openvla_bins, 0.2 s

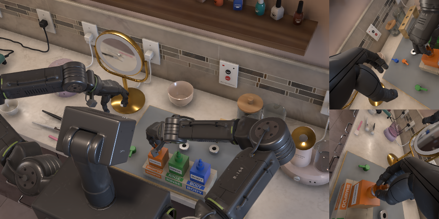R -25 114 1481, 8 60 80, -62 -59 51, 6, tips 13 29 104, 20 47 105, 5 49 105, -8 36 47, -18 35 43. L -153 -9 1441, 6 66 75, -84 44 -32, 44, tips 13 -11 105, 20 -67 106, 5 -67 105, -8 -34 56, -18 -33 49. Base. Camera 2192, -6 -66 -75

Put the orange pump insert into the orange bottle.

128 131 132 128 128 128 0 128 128 128 128 128 128 128 128 128 128 128 128 128 128 128 128 128 128 128 128 128 140 128 128 128 128 128 128 128 128 128 128 128 128 128 128 128 128 128 128
